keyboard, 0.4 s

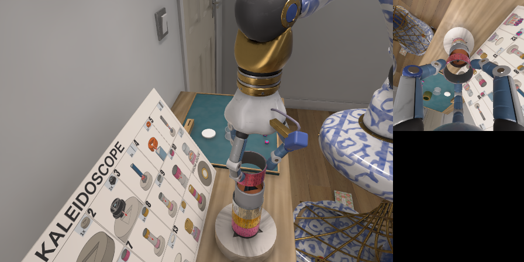R 77 321 322, 0 100 0, -99 0 12, 54, tips 0 -35 146, 30 17 146, -30 17 146. Base. Camera 1364, -3 61 79, 100 5 0

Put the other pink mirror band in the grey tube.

> d1 f17 s6 x15
